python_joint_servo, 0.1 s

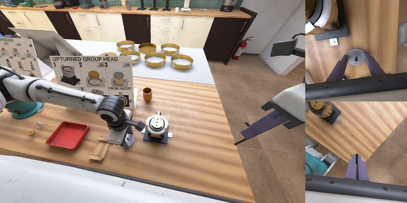R joints 115 62 -87 132 -65 100 -137, 303 -229 244, 0 0 -100, 50 -86 0, 4. L joints 83 46 -106 133 72 -78 0, 298 161 14, 0 0 -100, -100 -1 0, 58. Torso joints 348. Base. Head 10 50. Camera 146 13 513, 63 11 -77, 17 -98 0
right.servo_j([2.004, 1.082, -1.524, 2.308, -1.131, 1.740, -2.398])
right.gripper.move(0.004)
left.servo_j([1.451, 0.812, -1.851, 2.324, 1.253, -1.364, -0.003])
left.gripper.move(0.058)
torso.move(0.348)
base.move(0.000, 0.000, 0.000)
head.move(0.174, 0.874)

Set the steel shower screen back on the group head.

right.servo_j([2.007, 1.081, -1.522, 2.306, -1.126, 1.743, -2.399])
right.gripper.move(0.000)
left.servo_j([1.493, 0.813, -1.854, 2.338, 1.291, -1.367, 0.002])
left.gripper.move(0.048)
torso.move(0.346)
head.move(0.173, 0.872)
